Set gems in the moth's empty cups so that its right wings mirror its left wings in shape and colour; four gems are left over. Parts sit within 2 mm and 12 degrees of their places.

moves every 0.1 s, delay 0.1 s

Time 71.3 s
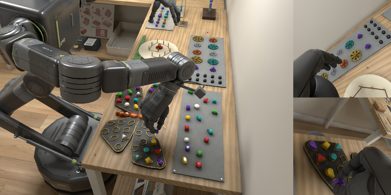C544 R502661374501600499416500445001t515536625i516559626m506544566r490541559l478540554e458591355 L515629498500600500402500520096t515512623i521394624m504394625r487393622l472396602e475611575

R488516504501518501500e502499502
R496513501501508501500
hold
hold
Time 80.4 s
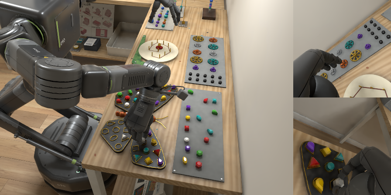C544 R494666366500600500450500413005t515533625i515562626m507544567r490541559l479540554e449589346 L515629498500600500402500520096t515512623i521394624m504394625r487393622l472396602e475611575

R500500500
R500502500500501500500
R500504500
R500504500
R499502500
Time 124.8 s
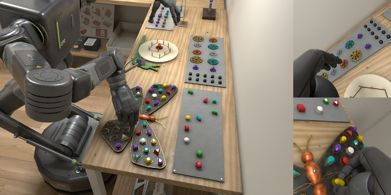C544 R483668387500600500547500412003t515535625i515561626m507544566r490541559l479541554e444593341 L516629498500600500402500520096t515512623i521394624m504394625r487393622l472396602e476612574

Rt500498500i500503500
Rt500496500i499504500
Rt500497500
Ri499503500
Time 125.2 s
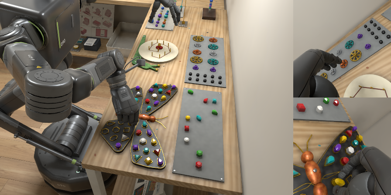C544 R483668387500600500547500412007t515532625i515564626m507544566r490541559l479541554e444593341 L516629498500600500402500520096t515512623i521394624m504394625r487393622l472396602e476612574

hold
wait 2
R500489500
R503479501i500501499
R517478507t500498500i500499500m500500502r500500502l500500502
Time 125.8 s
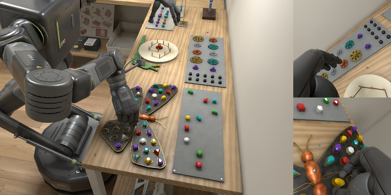C544 R484666387500600500547500412009t515531625i515566626m507544566r490541559l479541554e443592341 L516629498500600500402500520096t515512623i521394624m504394625r487393622l472396602e476612574

R533486513i500498500m500501504r500498503e520490519
R548494519m500500504r500498504e531493529
R555496522m500501504r500498503l500500502
R558498523500501499500r500500502
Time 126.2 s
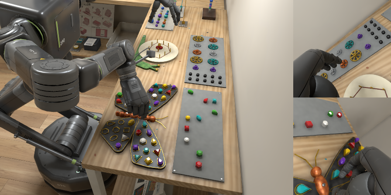C544 R497661393499600500546500411010t515529625i515565625m507544570r490540562l478541556e453589350 L515629498500600500402500520096t515512623i521394624m504394625r487393622l472396602e475611575

R558497523i500499500m499500502r500500502l500500502
R557498523m499500502
R557498523r500500502
R559499522m500500502r500501501l500499501
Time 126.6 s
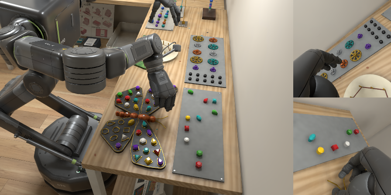C544 R520661402499600500546500411010t515529625i515565625m506544572r490539565l478541558e465590365 L516629498500600500402500520096t515512623i521394624m504394625r487393622l472396602e475611575

R559500522500501499500r500501501
R558501522
R557502522m500499501l501499501
R548503518
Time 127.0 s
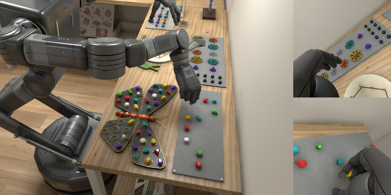C544 R542661410499600500545500411010t515529625i515564625m506544574r490540566l478540559e474595384 L516629499500600500402500520096t515512623i521394624m504394625r487393622l472396602e475611575

R535503513
R519502506
R507500501
hold
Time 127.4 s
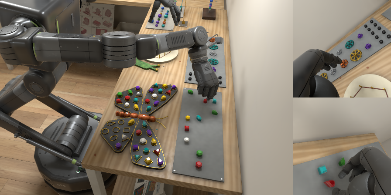C544 R555662415499600500545500411010t515529625i515564625m506543574r490540566l479539559e477599396 L516629499500600500402500520096t515512623i521394624m504394625r487393622l472396602e476611575

hold
hold
hold
R499511499
R500520499
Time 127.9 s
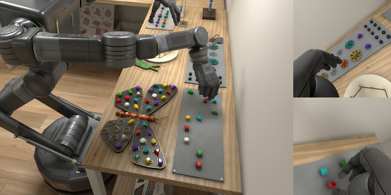C544 R555663415500600500545500411010t515529625i515564625m506543574r490540566l479539559e477600396 L516629499500600500402500520096t515512623i521394624m504394625r487393622l472396602e476611575

R499519499
R500507499500501500500
R499500499
hold
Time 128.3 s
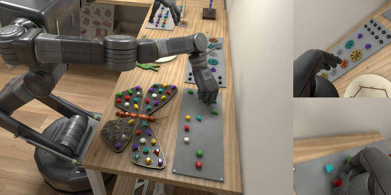C544 R555669415500600500544500410010t515529625i515564625m506543574r490540566l479539559e477603397 L516629499500600500402500520096t515512623i521394624m504394625r487393622l472396602e476611575

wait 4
R499498499
hold
hold
Rt500506500i500495500
hold
Rt500506500i500495500
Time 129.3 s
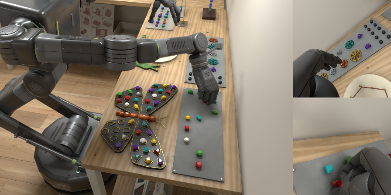C544 R555669415500600500544500410006t515531625i515562626m506543574r490540566l479539559e477603397 L516629499500600500402500520096t515512623i521394624m504394625r487393622l472396602e476611575

Rt500504500i500496500
Rt501505498i501495498m500500499r500500499
Rt501507498i501493498m500500497r500500497l500500498
R498494499500501500500t501509497i501492497
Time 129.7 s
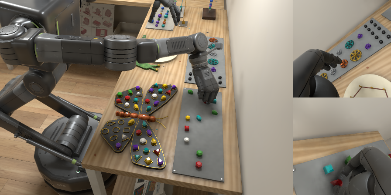C544 R555668415500600500544500410003t515534625i516560626m506543573r490540564l479539558e477603397 L516629499500600500402500520096t515512623i521394624m504394625r487393622l472396602e476611575

R497483499500503500500i501492498m500500497r500500497l501500497
R489478496500505500500m500500497r500500497
R474482492500507500500m500500497l501501498
R459490486500508500500
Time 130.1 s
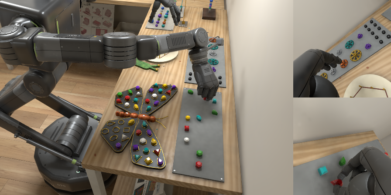C544 R549662413500600500538500407002t515534625i516560626m506544569r490540561l479540556e476599393 L516629499500600500402500520096t515512623i521394624m504394625r487393622l472396602e476611575

R449494483500508500500m500500497r500501498l500501498
R445495481500508500500
R442497482500509500500
R442497482500509501500
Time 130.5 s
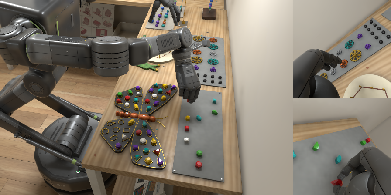C544 R532661407501600500529499404002t515534625i516560626m506544567r490541560l479540554e471593376 L516629498500600500402500520096t515512623i521394624m504394625r487393622l472396602e476611575

R442498482500509501500e482487467
R443498481500509501500e481483470
R443498481500509501500e480477474
R443499481501509501500e480479477
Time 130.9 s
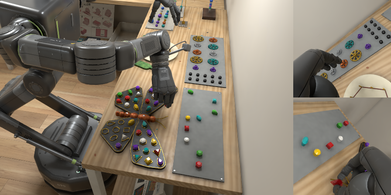C544 R508660400501600500516499401002t515534625i516560626m506544567r490541560l479540554e464588364 L516629499500600500402500520096t515512623i521394624m504394625r487393622l472396602e475611575

R443499481500509501500e479483476
R441500481500509501500
R442500482500508501500
R442500482500508501500
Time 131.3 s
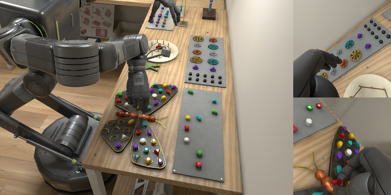C544 R489660394501600500507500400002t515534625i516560626m506544567r490541560l479540554e456583355 L516629499500600500402500520096t515512623i521394624m504394625r487393622l472396602e475611575

R443501481500509501500e477491479
R446502482500509501500e478489482
R451503485500509501500e481493485
R464508489500508501500
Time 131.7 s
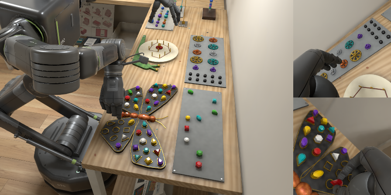C544 R469661387501600500496500400002t515534625i516560626m506544567r490541560l479540554e447581347 L515629498500600500402500520096t515512623i521394624m504394625r487393622l472396602e475611575

R480515494500509501500
R493516497500507501500
R499509500500504500500
hold
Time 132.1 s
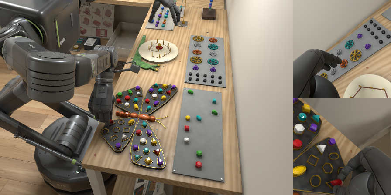C544 R464666386500600500487500401002t515534625i516560626m506544567r490541560l479540554e447584346 L516629498500600500402500520096t515512623i521394624m504394625r487393622l472396602e475611575

hold
hold
hold
hold
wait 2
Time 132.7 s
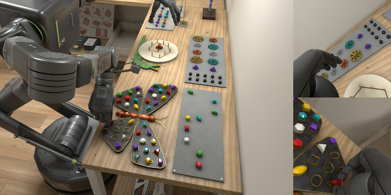C544 R464666386500600500487500401002t515534625i516560626m506544567r490541560l479540554e447584346 L516629498500600500402500520096t515512623i521394624m504394625r487393622l472396602e475611575

hold
R500500500500498500500
R500501500500496500500
R500503500500496500500
R499505500
hold
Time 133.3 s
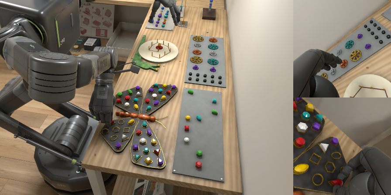C544 R464667386500600500491500400002t515534625i516560626m506544567r490541560l479540554e447585346 L516629498500600500402500520096t515512623i521394624m504394625r487393622l472396602e475611575

Rt500507498r500501499
hold
hold
Rt500504499i501496499
Rt500501500i500501500r500499500
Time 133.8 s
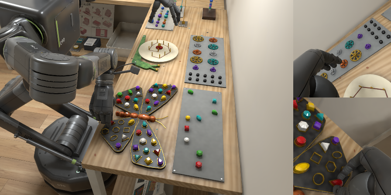C544 R464668386500600500491500400002t515534625i516560626m506544567r490542559l479540554e448585346 L516629498500600500402500520096t515512623i521394624m504394625r487393622l472396602e475611575

Rt500499500
Rt500498500i499502500
Rt500498500i499502500
Rt500497500i499503500
Rt500497500i499504500
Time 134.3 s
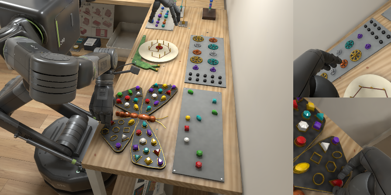C544 R464668386500600500491500400006t515532625i515562626m506544567r490541559l479540554e448585346 L516629498500600500402500520096t515512623i521394624m504394625r487393622l472396602e475611575

Ri500503500m500500502r500500502l500500501
Ri500501500m500499503l500499502
Rm500499504l500498503
Rm500499504r500500502l501498503
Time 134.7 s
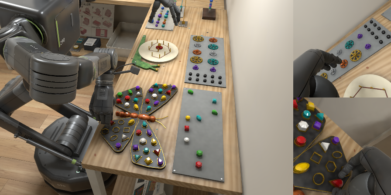C544 R464668386500600500491500400010t515529625i515565626m506543569r490541561l478540555e448585346 L516629498500600500402500520096t515512623i521394624m504394625r487393622l472396602e475611575

Rm500500502
Rm500500502r500500502
Rm500501502r500500502l500500501
hold
R499498500500499500500r500500502l500501501
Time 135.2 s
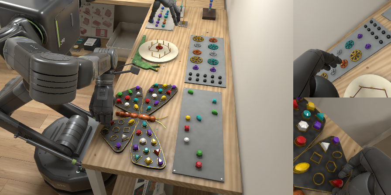C544 R464668386500600500491500400010t515529625i515565626m507543573r491541564l479538558e448585346 L516629498500600500402500520096t515512623i521394624m504394625r487393622l472396602e475611575

R500489500500498500500m500501501
R503480501500495500500r500500502l500501501
R516480505500489500500
R531487509500483500500
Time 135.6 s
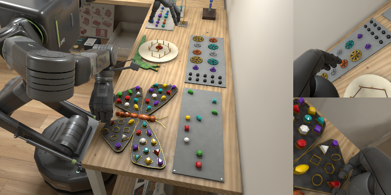C544 R468662387500600500501500400010t515529625i515565626m507544574r491541566l479539559e446582346 L515629498500600500402500520096t515512623i521394624m504394625r487393622l472396602e475611575

R545494513500480500500e513491514
R552496515500479499500e517493517
R554497516500478499500e517495518
R555497517500478499500
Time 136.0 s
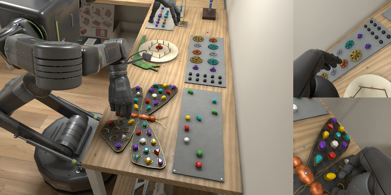C544 R485661392500600500525500403010t515529625i515565626m507544574r491541566l479539559e452579352 L516629498500600500402500520096t515512623i521394624m504394625r487393622l472396602e476611575

R555498517500478500500
R555498516500478499500
R555499516500477499500
R555499516501477499500
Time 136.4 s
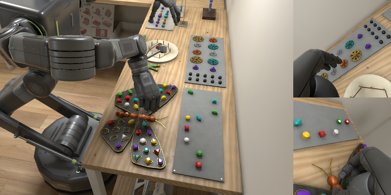C544 R506660398500600499551500414010t515529625i515565626m507544574r491541566l479539559e457580358 L516629498500600500402500520096t515512623i521394624m504394625r487393622l472396602e476611575

R556499516501478499500
R556499516501478499500
R556500516500478499500e515506520
R555501516500477499500
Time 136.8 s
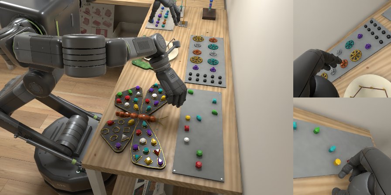C544 R528661405499600500574500433010t515529625i515565626m507544574r491541566l479539559e463582365 L516629498500600500402500520096t515512623i521394624m504394625r487393622l472396602e475611575

R554501516500478499500
R554502516501478499500
R556502516501478499500
R554502515501478499500
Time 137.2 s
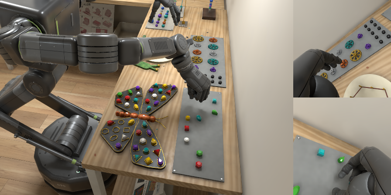C544 R552661412499600500592501460010t515529625i515565626m507544574r491541566l479539559e469588373 L516629499500600500402500520096t515512623i521394624m504394625r487393622l472396602e475611575

R545503513500480499500
R533503509500482499500
R518502504501489499500
R507500501501495499500
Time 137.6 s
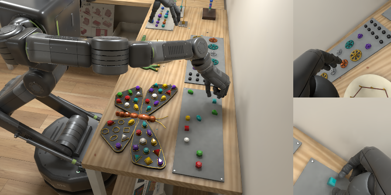C544 R564662415499600499598500479010t515529625i515565626m507544574r491541566l479539559e473595381 L516629499500600500402500520096t515512623i521394624m504394625r487393622l472396602e475611575

R500500500
hold
hold
hold
hold
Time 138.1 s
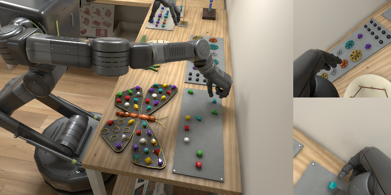C544 R564663415500600500598500480010t515529625i515565626m507544574r491541566l479539559e473595381 L516629499500600500402500520096t515512623i521394624m504394625r487393622l472396602e475611575

R498499499
hold
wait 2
R498510499
R498520499
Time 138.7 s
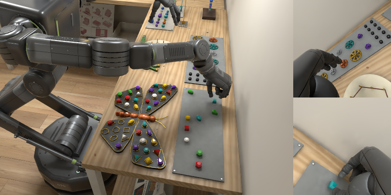C544 R564663415500600500598500480010t515529625i515565626m507544574r491541566l479539559e473595381 L516629499500600500402500520096t515512623i521394624m504394625r487393622l472396602e475611575

R498519500
R499508500
hold
hold
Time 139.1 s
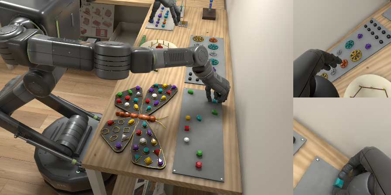C544 R564669415500600500598500480010t515529625i515565626m507544574r491541566l479539559e473598381 L516629499500600500402500520096t515512623i521394624m504394625r487393622l472396602e475611575

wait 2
Rt501506500i501493500
hold
Rt500506500i500493500
Rt500502499i500496499
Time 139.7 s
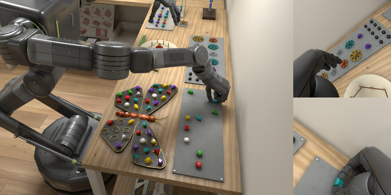C544 R564669415500600500598500480004t515533625i516560626m507544574r491541566l479539559e473598381 L516629499500600500402500520096t515512623i521394624m504394625r487393622l472396602e475611575

Rt500506498i501492498m500500499r499500499l500500499
Rt501507497i502492497m500500497r499500497l500500497
R498493499500499500500t501509498l501500497
R498483499t501508498i501492498m500500497r500500497
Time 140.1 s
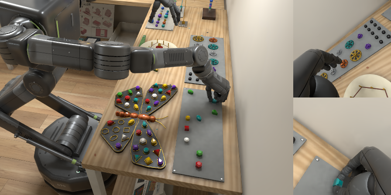C544 R563668415500600500598500480003t515533624i516559626m507544572r490540564l479539557e473598381 L516629499500600500402500520096t515512623i521394624m504394625r487393622l472396602e475611575

R489478495500498500500m500500497r500500497l501501498
R474482489500498500500
R458490481500497500500m500500497r500500497l500501498
R447493476501497500500
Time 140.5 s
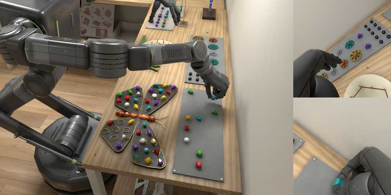C544 R558662413500600499598500482003t515534625i516559626m507544569r490540561l479540555e469591371 L516629499500600500402500520096t515512623i521394624m504394625r487393622l472396602e475611575

R441495475501497500500
R440496475500497501500m500500498r500501499l500500499e464486454
R439497475500497501500e461487457
R441498474500497501500
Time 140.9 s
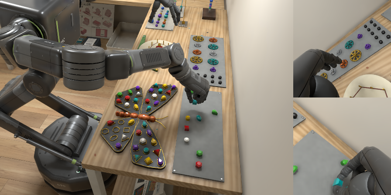C544 R534660402501600500599499487003t515533625i516559626m507544566r490541559l478540554e455586353 L515629498500600500402500520096t515512623i521394624m504394625r487393622l472396602e475611575

R440498474500497501500
R440499474500497501500
R440500474500497501500
R441500475500497501500
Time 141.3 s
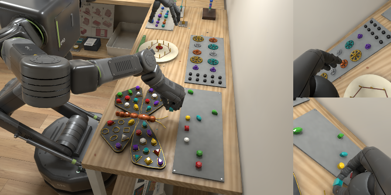C544 R511660393501600500600499491003t515533625i516559626m507544566r490541559l478540553e437586338 L515629498500600500402500520096t515512623i521394624m504394625r487393622l472396602e475611575

R441501475500497501500
R441501475500497500500e434521472
R444502476500497500500e433524478
R450503479e436527485
